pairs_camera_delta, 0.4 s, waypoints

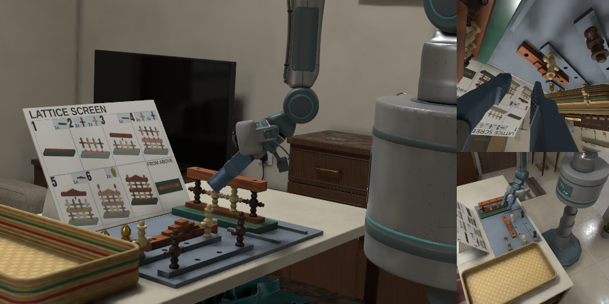R -26 68 1620, -72 67 19, -15 12 -98, 40. Base. Camera 1329, 5 -98 -17

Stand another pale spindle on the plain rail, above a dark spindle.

position x=+2 y=+26 z=-40 rotation rx=+2.5 ry=-8.6 rz=-0.3 | base forward=+1 left=-1 turn_left=+0.0
